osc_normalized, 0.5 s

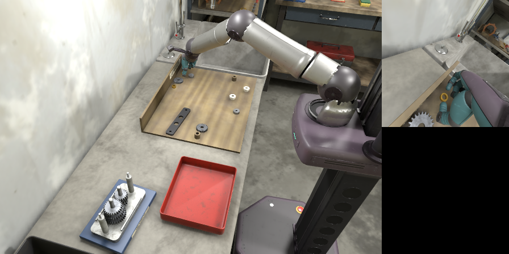R 635 -448 875, 16 4 -99, 21 -98 -1, 17, tips 17 24 107, 17 69 108, 6 43 75, -10 40 66, -21 39 59. Base. Camera 357 810 1697, 13 -72 -68, -98 -20 1

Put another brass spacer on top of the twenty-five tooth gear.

[0.003, -0.004, -0.045, 0.000, 0.000, 0.000, 0.64, 0.000, 0.000, 0.000, 0.000, 0.000, 0.000, 0.000, 0.000, 0.000, 0.000, 0.000, 0.000, 0.000, 0.000, 0.000, 0.000, 0.000, 0.000]
